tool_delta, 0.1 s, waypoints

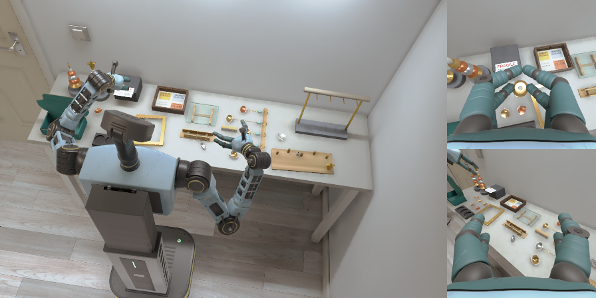R 111 1334 927, -47 34 82, 87 0 50, 112, tips 19 -66 131, 19 66 131, -19 66 131, -19 -66 131. L -369 1364 1198, 22 73 65, 95 -1 -31, 0, tips 19 9 128, 19 -6 127, -19 -20 131, -19 16 131. Base. Camera 1608, 5 85 53, 100 -6 0

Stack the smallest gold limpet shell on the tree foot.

R499501500500500500500i500500500m500500500 L500501500500500501500t500500500i500501500m500514496r500488496 B499512504
